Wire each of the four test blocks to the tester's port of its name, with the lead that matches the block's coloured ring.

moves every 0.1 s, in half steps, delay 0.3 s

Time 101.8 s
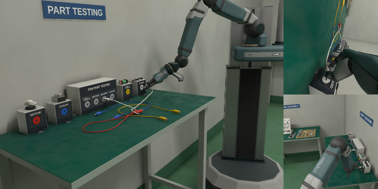C513 R500573605430559541450500413003t516534625i516558625m507545563e584458618

R496508501
R496506501t501514496i503485495
Rt501517495i503483494
R494500500t501519494i504480492
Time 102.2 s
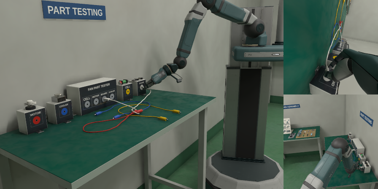C513 R498574606430558541449500414003t516534625i516558625m507545563e583460619

R497494503t501522492i503478490
R500490506500502500500t501524491i502475488
R500492503t503527489i498474486
R494494500500500500500t506526490
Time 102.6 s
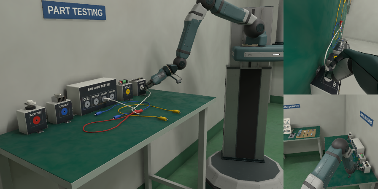C513 R498574607430558541449500414002t517534625i522557626m507545563e583460619

Rt508527489i503475487
Ri505476488
R494496503
hold
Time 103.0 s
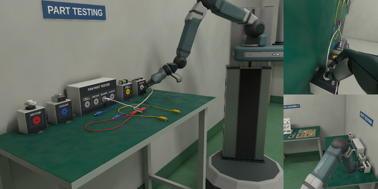C513 R498573607431559542449501414002t515533625i516556625m507545563e583459619

R496498504t502528489
hold
hold
R499500501
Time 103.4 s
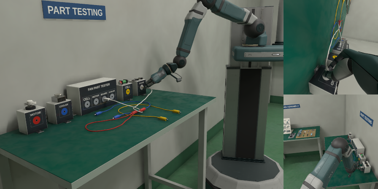C513 R498572607430559542449501414002t518533625i516555625m507545563e583458619

R503502500
R506502500
R507500499
R507498499t501521493i503482493
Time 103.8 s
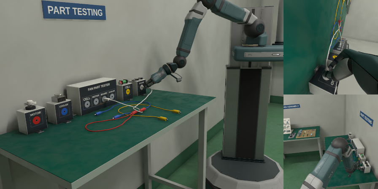C513 R498573607430559542449500414002t517533625i516556625m507545563e583458619

Rt500514496i502489497
Rt500515495i502489496
hold
Rt501513496i502487495
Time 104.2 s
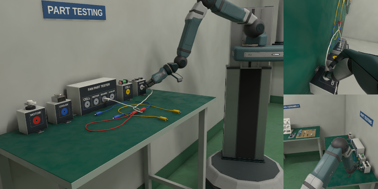C513 R500573607430559541449500414003t517533625i516556625m507545563e584458619

R501500499500500500500
hold
R500500500
hold
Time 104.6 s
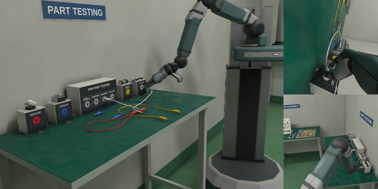C513 R500573607430559541449500414003t516534625i516558626m507545563e584458619

R499500501
R499500501
R499500501
R497502500
R499502501
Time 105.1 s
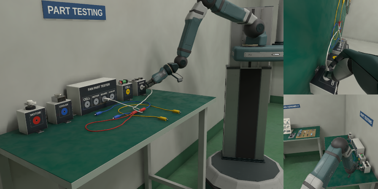C513 R499573607430559541449500414003t516534625i516558626m507545563e584458619

R500500503
R499498501
R497496500
hold
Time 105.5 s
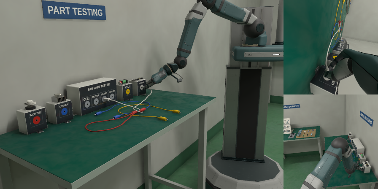C513 R499573607430559541449500414003t516534625i516558626m507545563e583458619

R499498501500500500500
R499498501
R497496500t500514495i503485494
R497498503t500517494i503483493
